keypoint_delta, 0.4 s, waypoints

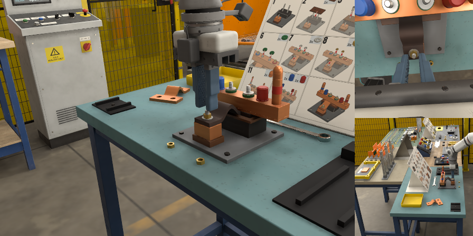R 39 184 543, 0 100 -1, 61 -1 -79, 17. Base. Camera 1120, -2 36 93, 100 6 0

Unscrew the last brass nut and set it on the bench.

R499514500501501500502500500 B500500500
